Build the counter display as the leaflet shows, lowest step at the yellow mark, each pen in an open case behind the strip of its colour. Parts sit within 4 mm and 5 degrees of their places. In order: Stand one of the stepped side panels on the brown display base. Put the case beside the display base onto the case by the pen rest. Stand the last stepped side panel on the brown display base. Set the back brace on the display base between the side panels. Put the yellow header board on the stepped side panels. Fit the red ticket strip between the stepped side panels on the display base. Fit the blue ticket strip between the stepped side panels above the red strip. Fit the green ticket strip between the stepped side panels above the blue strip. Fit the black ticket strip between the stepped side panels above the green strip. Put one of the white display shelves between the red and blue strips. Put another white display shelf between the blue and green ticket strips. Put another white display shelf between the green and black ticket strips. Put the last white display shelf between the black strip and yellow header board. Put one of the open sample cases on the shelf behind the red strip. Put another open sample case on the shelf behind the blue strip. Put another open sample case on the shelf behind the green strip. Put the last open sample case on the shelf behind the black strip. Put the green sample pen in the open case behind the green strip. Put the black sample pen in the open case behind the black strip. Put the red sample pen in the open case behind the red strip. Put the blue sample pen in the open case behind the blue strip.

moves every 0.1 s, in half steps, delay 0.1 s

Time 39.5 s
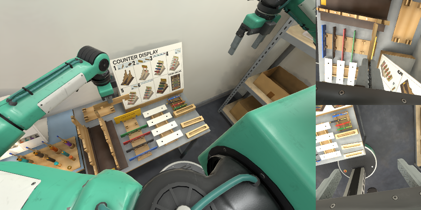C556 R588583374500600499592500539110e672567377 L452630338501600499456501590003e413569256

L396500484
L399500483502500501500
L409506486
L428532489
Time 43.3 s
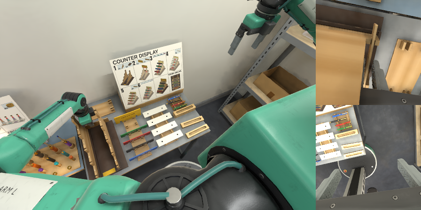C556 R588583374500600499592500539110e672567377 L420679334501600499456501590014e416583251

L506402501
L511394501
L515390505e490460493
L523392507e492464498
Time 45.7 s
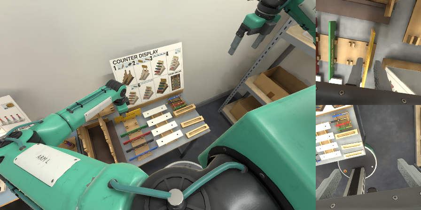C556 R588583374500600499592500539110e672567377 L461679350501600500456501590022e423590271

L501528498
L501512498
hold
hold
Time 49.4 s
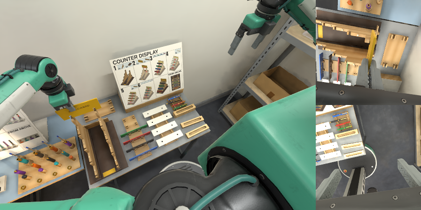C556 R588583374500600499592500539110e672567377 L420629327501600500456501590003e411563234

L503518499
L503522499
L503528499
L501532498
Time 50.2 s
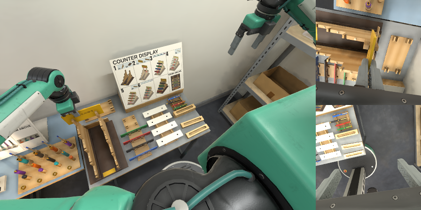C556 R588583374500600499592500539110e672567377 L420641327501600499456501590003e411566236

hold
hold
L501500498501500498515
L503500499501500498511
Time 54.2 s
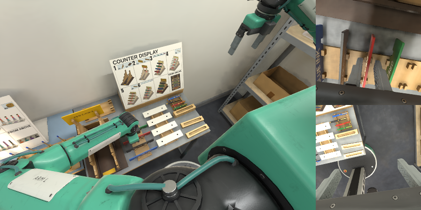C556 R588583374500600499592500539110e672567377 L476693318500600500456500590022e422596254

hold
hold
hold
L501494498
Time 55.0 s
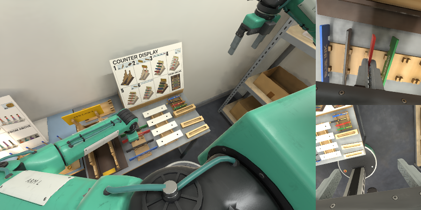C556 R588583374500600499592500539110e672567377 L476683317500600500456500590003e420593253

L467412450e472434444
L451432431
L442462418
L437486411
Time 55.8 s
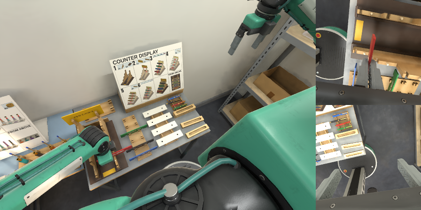C556 R588583374500600499592500539110e672567377 L454668287501600500456500590003e414568219

L454550435
L469556455
L487536478
L497510492
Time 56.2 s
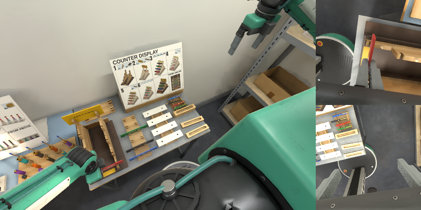C556 R588583374500600499592500539110e672567377 L445679275501600500456501590003e416563211

hold
hold
L503498499
hold
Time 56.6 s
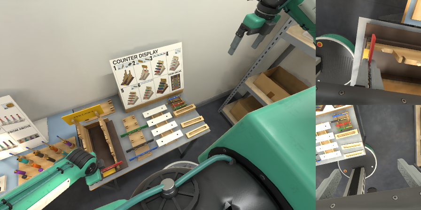C556 R588583374500600499592500539110e672567377 L445679274501600500456500590003e416563210

L502502501
L502504501498500499500
L502508501
L500512500
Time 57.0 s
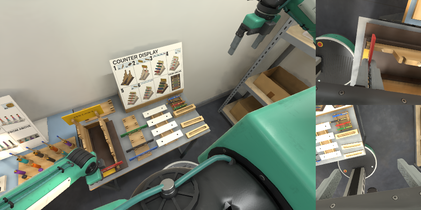C556 R588583374500600499592500539110e672567377 L445680275501600499456501590003e415564211

L501516498
L501516498
L503516499
L501516498
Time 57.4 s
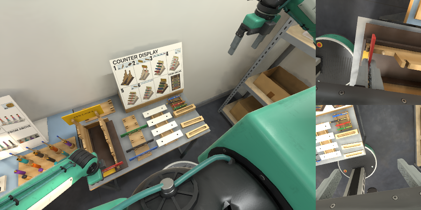C556 R588583374500600499592500539110e672567377 L445684275501600499456502590003e415566213

L501512498
hold
hold
L503500499501500498514
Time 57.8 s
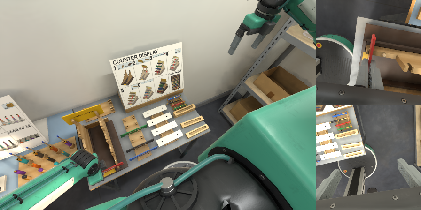C556 R588583374500600499592500539110e672567377 L445686275501600499456501590003e415567214

L503500499501500498511
hold
L501498498
L501492498
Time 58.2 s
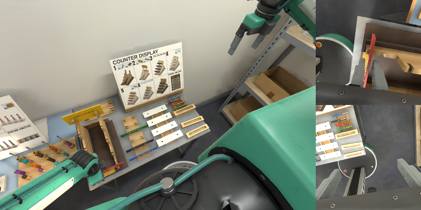C556 R588583374500600499592500539110e672567377 L445686275502600499456502590014e415567214

L501470498
L506450501
L524454510
L547472523
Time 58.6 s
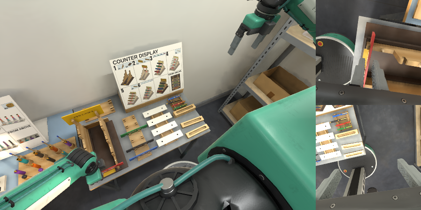C556 R588583374500600499592500539110e672567377 L445680275502600499456502590014e415564211

L571488537
L587498545500500500508e494552562
L592504548e496560572
L592504548e501564574
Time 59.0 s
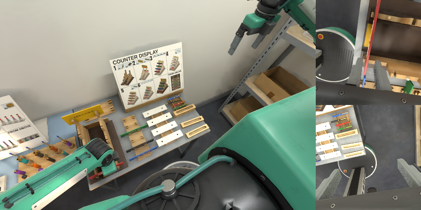C556 R588583374500600499592500539110e672567377 L461678283502600499456501590022e415570218

L596508545502500501500e507570580
L594510544
L582516541
L568518534
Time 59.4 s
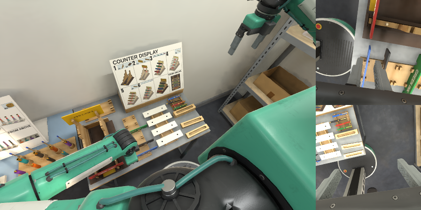C556 R588583374500600499592500539110e672567377 L480680293501600500456500590022e416584235

L540512518
hold
hold
hold
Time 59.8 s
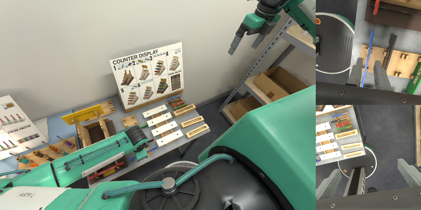C556 R588583374500600499592500539110e672567377 L487682297501600500456501590022e419592243

hold
hold
L500520500
L498542499499500502500
L497550496
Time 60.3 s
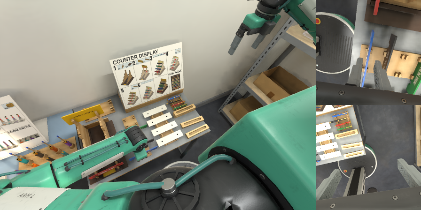C556 R588583374500600499592500539110e672567377 L487683297501600500456500590022e419593243

L499542497
L501526498
L501510498
L500502500
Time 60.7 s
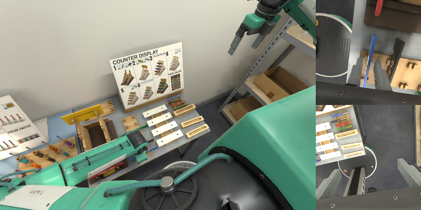C556 R588583374500600499592500539110e672567377 L487692297501600499456501590022e421597244

hold
hold
L501498498500500500478
hold
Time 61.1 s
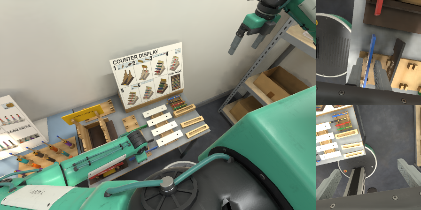C556 R588583374500600499592500539110e672567377 L487693297501600499456501590022e421597244

hold
hold
L501494498
L498466499
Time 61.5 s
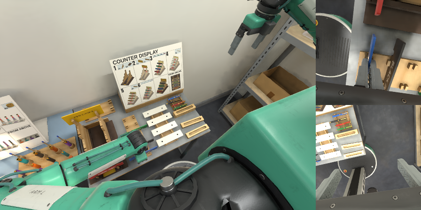C556 R588583374500600499592500539110e672567377 L487693297501600499456501590003e421597244

L495434497
L479414494e475444479
L457410488e471428463
L432424484500500500500
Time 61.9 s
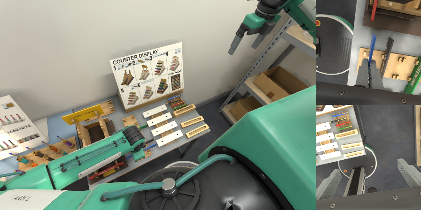C556 R588583374500600499592500539110e672567377 L483679296500600500456500590003e418591241

L412446479
L400466477
L395482477
L393490478
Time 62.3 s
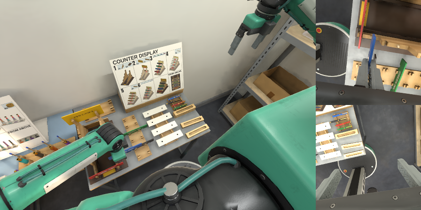C556 R588583374500600499592500539110e672567377 L464668292501600500456501590003e414574227

L393494478
L403502479
L419508482
L452504489
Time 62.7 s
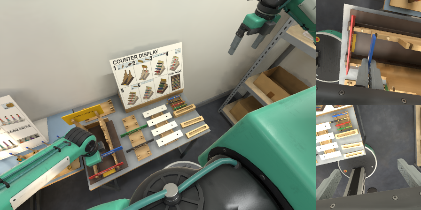C556 R588583374500600499592500539110e672567377 L443669288501600500456501590003e414564215

hold
hold
hold
hold
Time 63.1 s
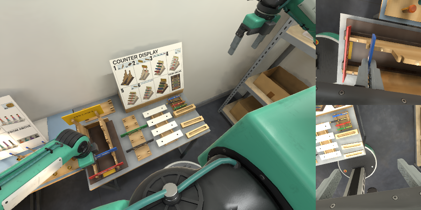C556 R588583374500600499592500539110e672567377 L438669287501600500456501590003e415562213

L504506497
L504512497
L503514499499500497500
L503514499
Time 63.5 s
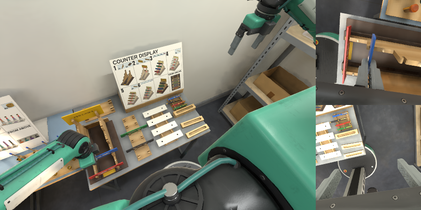C556 R588583374500600499592500539110e672567377 L439671287501600500456501590003e415563214

L503516499500500500500
L501516498
L501516498
L501514498
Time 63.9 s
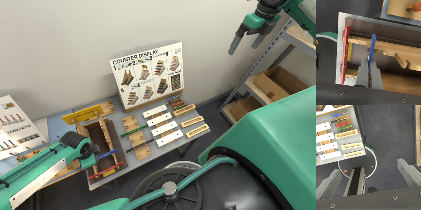C556 R588583374500600499592500539110e672567377 L439675287502600499456501590003e414565215

L503508499
L503502499
hold
hold
L501498498500500500515
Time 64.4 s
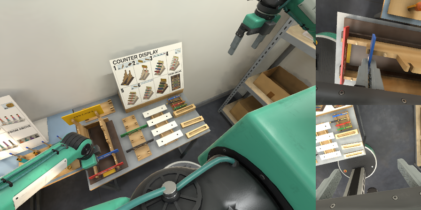C556 R588583374500600499592500539110e672567377 L439676287501600499456501590003e414566216

L501498498500500500511
hold
hold
L503482499
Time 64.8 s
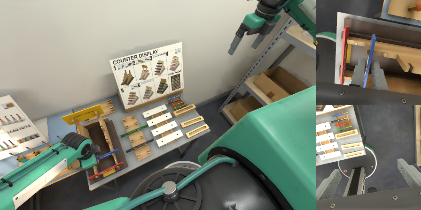C556 R588583374500600499592500539110e672567377 L439676287502600499456501590014e414566216

L503454499
L512438512
L527442531
L547460554
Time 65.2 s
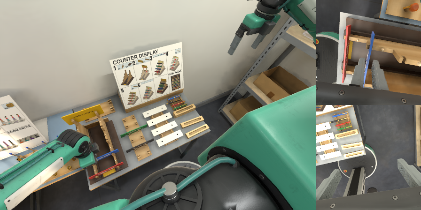C556 R588583374500600499592500539110e672567377 L439669288501600500456501590014e415563214

L559476574e490536575
L566488582500500500508
L566496587
L568506583
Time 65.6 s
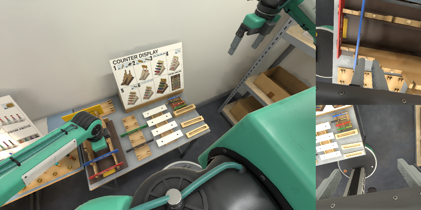C556 R588583374500600499592500539110e672567377 L451663302501600499456501590019e413569226

L570514579
L565530577
L557552569
L544568551
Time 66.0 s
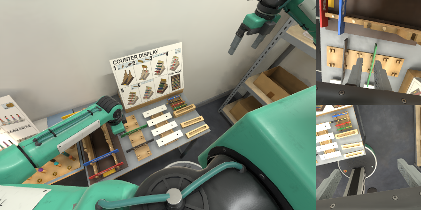C556 R588583374500600499592500539110e672567377 L464666320501600499456501590022e415581247

L527576531
L512560512502500501500
L504528500
hold
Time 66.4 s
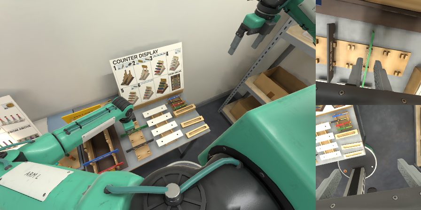C556 R588583374500600499592500539110e672567377 L471681328501600499456501590022e420591258

hold
hold
L498522499e504504511
L497542501
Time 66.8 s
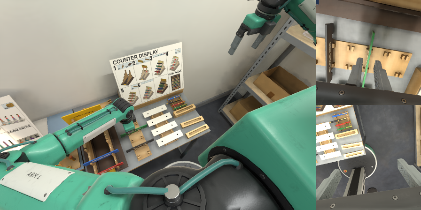C556 R588583374500600499592500539110e672567377 L471682328501600499456501590022e420592258

L499548502
L499542497
L501526498
L501510498
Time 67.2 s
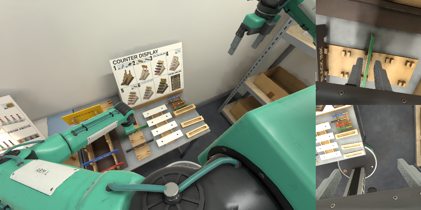C556 R588583374500600499592500539110e672567377 L471691328501600499456501590022e422595260

hold
hold
L501498498500500500478
hold
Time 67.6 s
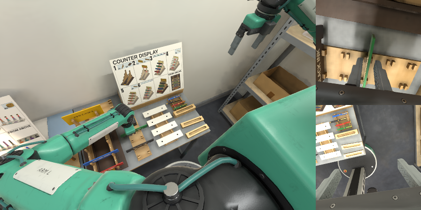C556 R588583374500600499592500539110e672567377 L471693328501600499456501590021e423596260

hold
hold
L501494498
L501466498
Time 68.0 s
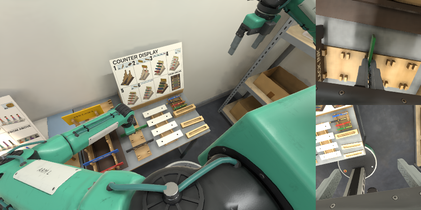C556 R588583374500600499592500539110e672567377 L471693328501600499456501590003e423596260

L499434497
L495408493
L489394490
L481394484
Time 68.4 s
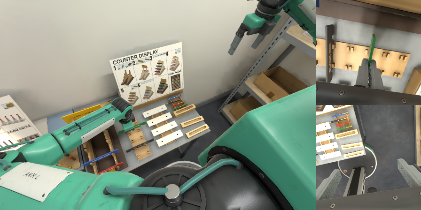C556 R588583374500600499592500539110e672567377 L470678328501600500456501590003e420591258

L469400473
L451414460e475438443
L436434448
L423464439
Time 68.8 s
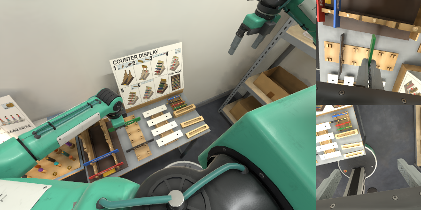C556 R588583374500600499592500539110e672567377 L461658321501600500456501590003e414578248

L416488436
L412504434
L414512435
L423516439
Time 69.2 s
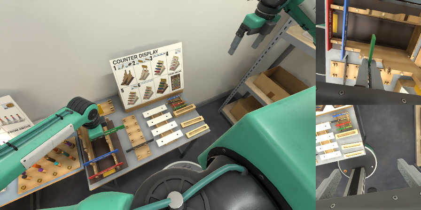C556 R588583374500600499592500539110e672567377 L443656308501600499456501590003e412569229

L436516448499498502500
L462510468
hold
hold
